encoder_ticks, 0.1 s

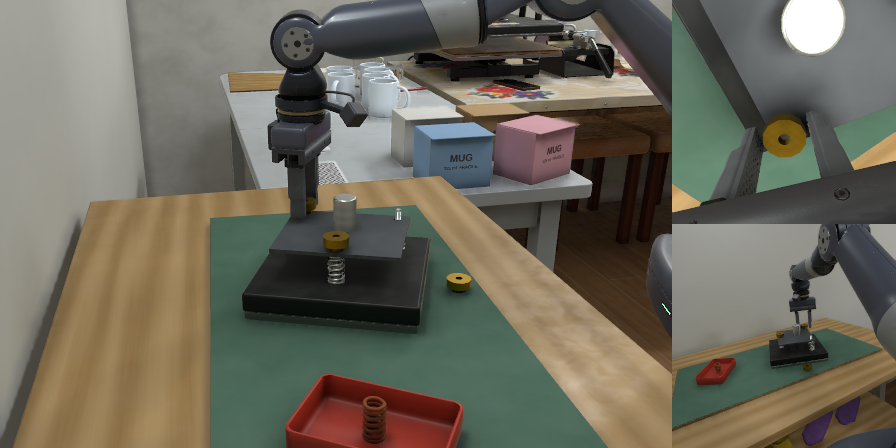R joints -9 59 39 0 83 -164, 678 99 109, 0 -1 -100, 12 99 -1, 40. Torso joints 535. Base. Camera 465 999 444, 17 -91 -37, -98 -18 0
1944,2718,2487,2043,2990,184,40,535,0,0,2048

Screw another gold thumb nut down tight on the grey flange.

1943,2720,2484,2043,2993,104,40,535,0,0,2048
